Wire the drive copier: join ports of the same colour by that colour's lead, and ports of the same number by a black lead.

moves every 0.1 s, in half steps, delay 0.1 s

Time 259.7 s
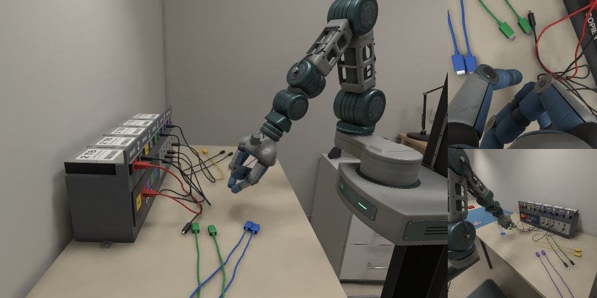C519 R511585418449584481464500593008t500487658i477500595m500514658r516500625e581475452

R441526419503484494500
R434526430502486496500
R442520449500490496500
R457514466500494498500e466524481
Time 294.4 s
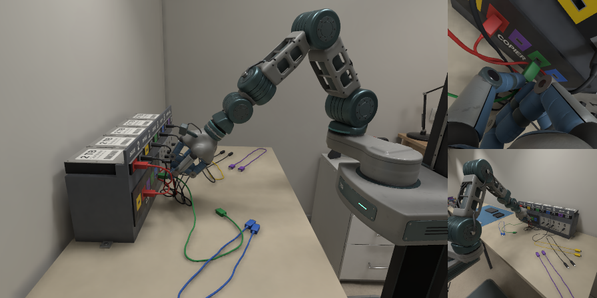C519 R468582433433574495498505600000t500493656i477500595m500511655r516500625e561483451

R488500501515498487500
R486506501513500491500
R492512503
R494512503
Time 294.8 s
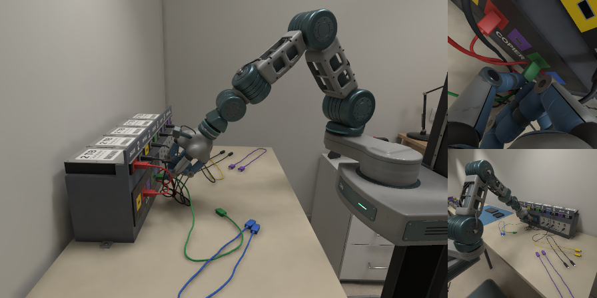C519 R466583434437578501498497600000t500493656i477500595m500511655r516500625e558484449

R492510505
hold
hold
hold
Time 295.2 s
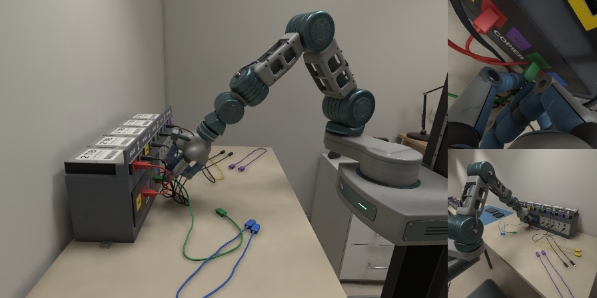C519 R465584434437578501498497600000t500493656i477500595m500511655r516500625e557485449

hold
R496500500
R492498499498498500500
R486498499
R482498500
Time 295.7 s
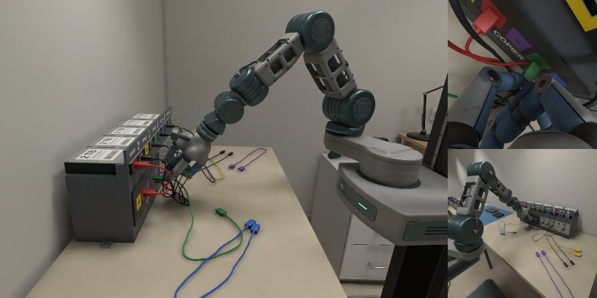C519 R465584434438578500497498600000t500493656i477500595m500511655r516500625e557485449

R476498500
R472498500
R472500500
hold
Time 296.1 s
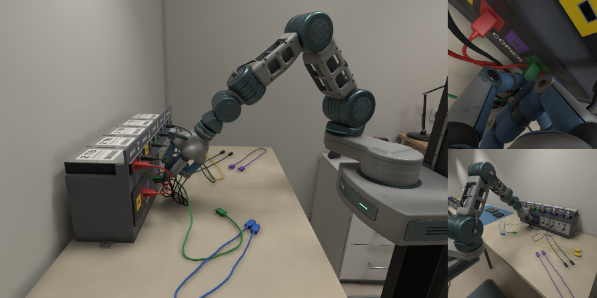C519 R464584434439579500497498600000t500493656i477500595m500512655r516500625e556486449

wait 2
R474500500
R472500500
hold
R472500500
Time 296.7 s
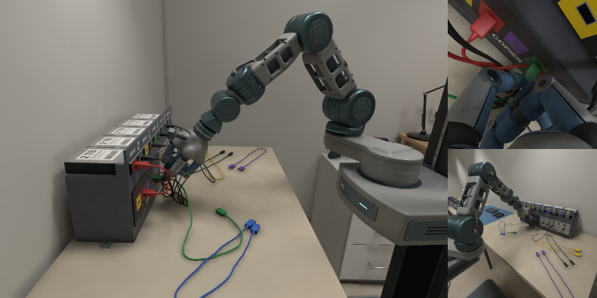C519 R463584434438579500497498600000t500493655i477500595m500512655r516500625e555486449

R476500500500500502500
hold
hold
R494500499i500500501r502500497
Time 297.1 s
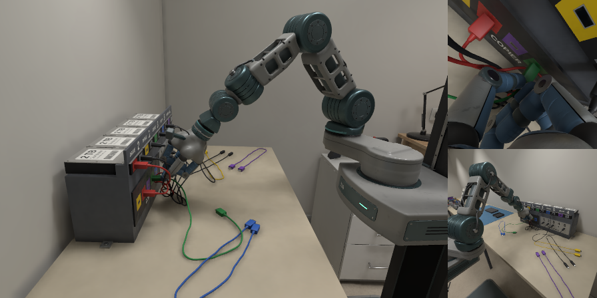C519 R463584434439579500497498600000t500493655i477500595m500512655r516500625e555486449

R506500501t500506497m500491496
R508500501
hold
hold
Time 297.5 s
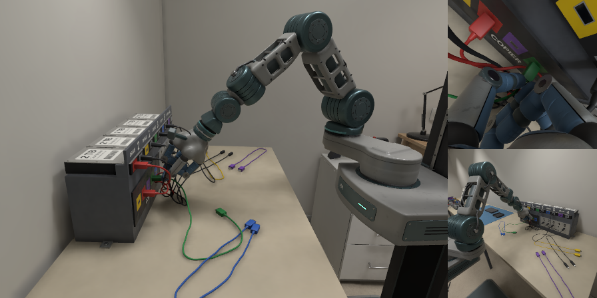C519 R463583434438578500497498600000t500493656i478500595m500512655r516500625e556485449

Rm500492495
Rt500498500i499500501m500501500
hold
hold
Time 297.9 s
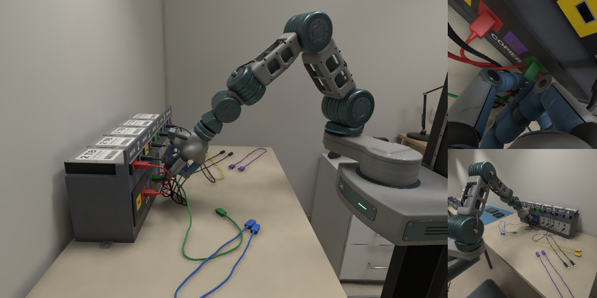C519 R464584434438578500497498600000t500492656i477500595m500511654r516500625e556485449

Rt500497501m500503502r502500498
Rt500496501m500501501
Rm500500501
Rt500497501
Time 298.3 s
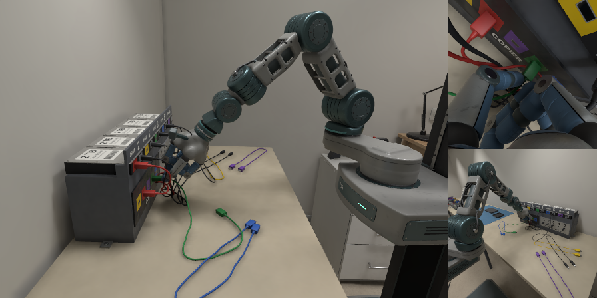C519 R464583434438578500497498600005t500488657i477500595m500512655r516500625e556485449

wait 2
Rm500501501
hold
R500500500
hold
Ri499500503m500503502r504500495
hold
